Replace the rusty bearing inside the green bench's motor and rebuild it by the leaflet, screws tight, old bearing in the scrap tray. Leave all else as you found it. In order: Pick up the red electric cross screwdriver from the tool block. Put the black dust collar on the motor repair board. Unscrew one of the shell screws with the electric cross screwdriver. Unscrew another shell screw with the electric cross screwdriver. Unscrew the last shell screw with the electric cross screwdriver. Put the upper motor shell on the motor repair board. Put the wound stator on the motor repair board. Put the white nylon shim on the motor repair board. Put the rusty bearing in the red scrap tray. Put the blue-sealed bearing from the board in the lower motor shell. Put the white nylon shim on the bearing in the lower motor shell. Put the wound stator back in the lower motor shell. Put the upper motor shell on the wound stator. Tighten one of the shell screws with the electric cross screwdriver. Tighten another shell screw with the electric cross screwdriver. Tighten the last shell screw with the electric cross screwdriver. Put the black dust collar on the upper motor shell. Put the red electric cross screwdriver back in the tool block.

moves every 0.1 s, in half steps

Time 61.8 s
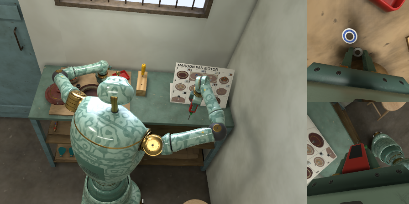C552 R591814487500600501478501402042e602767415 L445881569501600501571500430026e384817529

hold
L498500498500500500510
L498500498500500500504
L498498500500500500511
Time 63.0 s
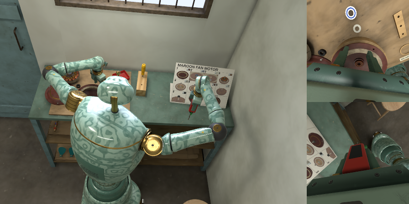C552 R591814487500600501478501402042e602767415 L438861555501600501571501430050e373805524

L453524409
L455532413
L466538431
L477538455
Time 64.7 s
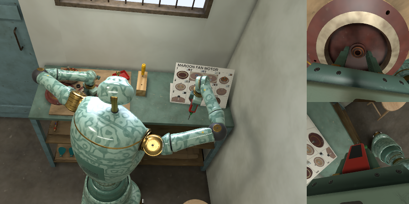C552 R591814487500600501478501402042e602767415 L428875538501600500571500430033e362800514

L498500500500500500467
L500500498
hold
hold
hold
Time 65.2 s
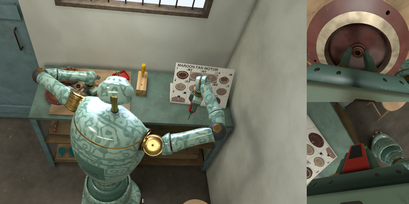C552 R591814487500600501478501402042e602767415 L428875538501600500571500430033e362800514

L500480500
L500458502
L510444514502496500500
L523442529500490500500
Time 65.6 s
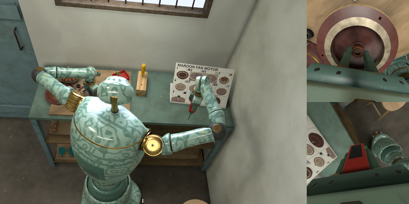C552 R591814487501600501478501402042e602767415 L430867540501600501573500431033e362799514

L540458553500486500500
L554480572500484500500
L563494582500484500500
L563498584502484500500
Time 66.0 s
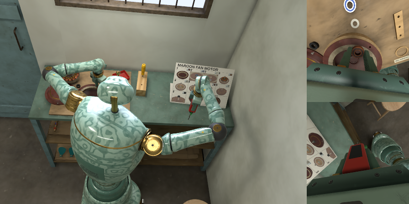C552 R591814487501600501478501402042e602767415 L442862555501600500580499440033e373806524

L563502584502484500500
L563502582502484500500
L563502582502484500500
L563504584502484500500
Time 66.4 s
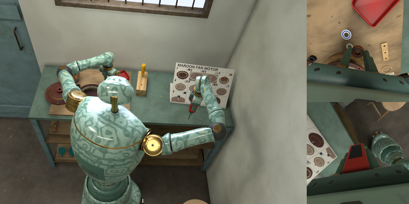C552 R591814487501600501478501402042e602767415 L456863572500600499587500450033e390812534

L563504584504484500500
L563502584504484500500
L563504584504484498500
L559510580504484498500
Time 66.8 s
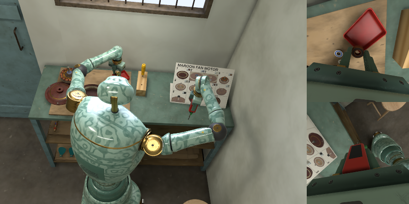C552 R591814487501600501478501402042e602767415 L470864590501600499592499461033e412813540

L544524561504486500500
L527532537504490500500
L511522518
hold
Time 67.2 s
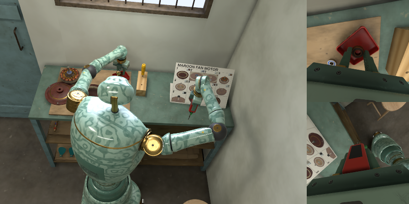C552 R591814487500600501478501402042e602767415 L475869597501600501594499466033e427814541

L498500502
hold
hold
L500532496
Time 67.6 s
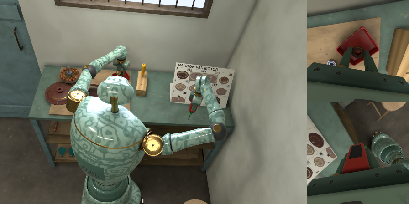C552 R591814487500600501478501402042e602767415 L475869597501600501594500466033e427814541

L498562494
L498556496
L500528498
L500510498
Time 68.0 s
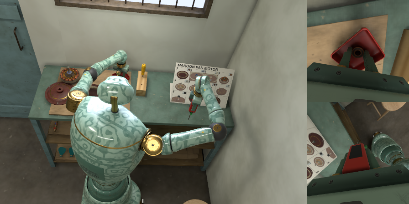C552 R591814487500600501478501402042e602767415 L475879596501600501594500466033e428818540

hold
hold
hold
L500500500
hold
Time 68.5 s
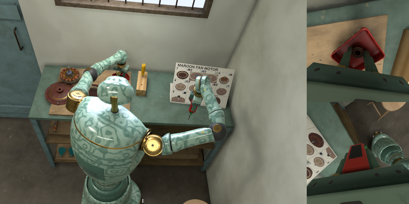C552 R591814487500600501478501402042e602767415 L475879596501600501594500466033e429818540

hold
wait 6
L500498500500500500513
hold
hold
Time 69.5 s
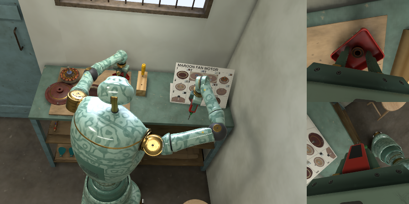C552 R591814487500600501478501402042e602767415 L475879597501600501594500466046e429818540

hold
L498490498
L498474496
L488462490500506500504
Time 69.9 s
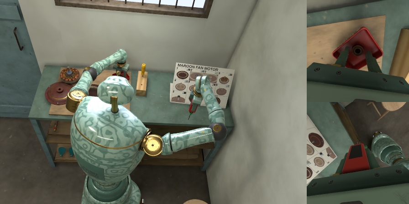C552 R591814487500600501478501402042e602767415 L475875596501600501594500466046e428817540

L467460481500516500500
L443470468500524500500
L420486455498532500500
L410498449498536500500
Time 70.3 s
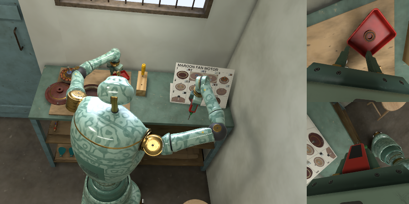C552 R591814487500600501478501402042e602767415 L462870589501600501585500448049e411817539

L408504447498536502500
L420514455498532502500
L445526468498526500500
L469526481498518500500
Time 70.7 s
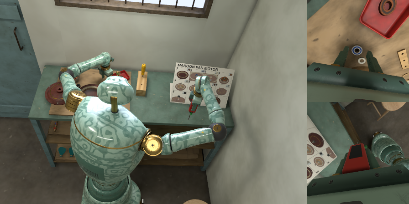C552 R591814487500600501478501402042e602767415 L448874581500600501572500431050e393818533

L486514492
L496504498
hold
hold
hold
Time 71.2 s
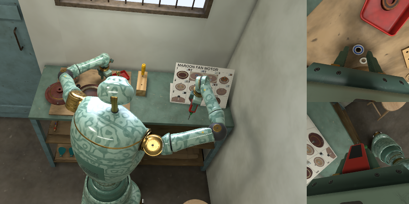C552 R591814487500600501478501402042e602767415 L447876581500600501571500430050e391818533

L500506498
L502516496
L502520496
L500518498
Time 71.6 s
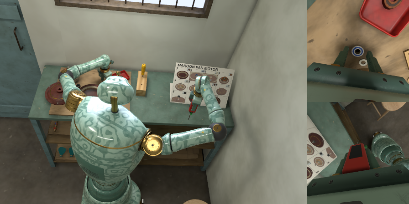C552 R591814487500600501478501402042e602767415 L447879581500600501571500430050e392820532

L500510500
hold
hold
L498500498500500500460
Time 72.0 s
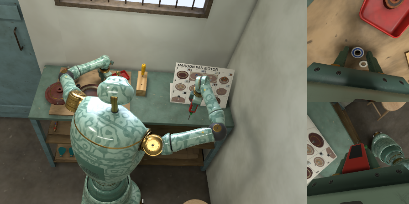C552 R591814487500600501478501402042e602767415 L447880581500600501571500430047e392820532

L498500498500500500460
L500500498500500500466
hold
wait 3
L498470496
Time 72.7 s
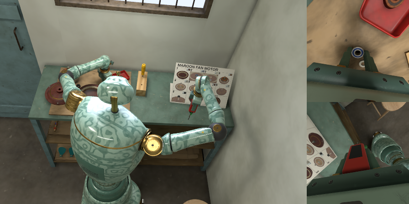C552 R591814487500600501478501402042e602767415 L447880580500600500571500430034e392820532

L494438486
L483422463
L474426439
L465444417
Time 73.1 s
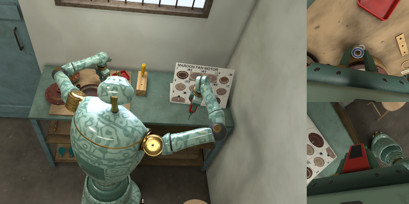C552 R591814487500600501478501402042e602767415 L443865572500600502571501430034e384813530

L461468403
L457490395
L457500395
L457512397
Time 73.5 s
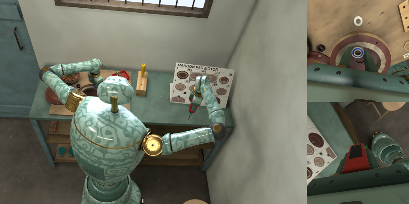C552 R591814487500600501478501402042e602767415 L434863550500600502571501430034e369805521

L461524403
L472536431
L483542461
L493530484
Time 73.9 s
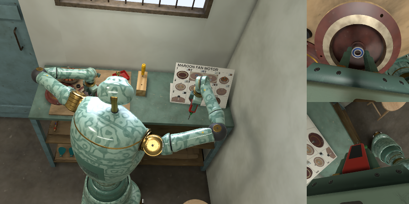C552 R591814487500600501478501402042e602767415 L428871538500600500571500430034e361799514

hold
hold
L498498498
L498500498
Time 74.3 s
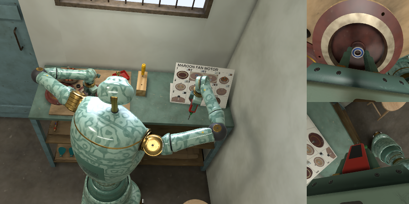C552 R591814487500600501478501402042e602767415 L428871538500600501571500430034e361799513

L500506498
L500512498
L498514500
L498512500
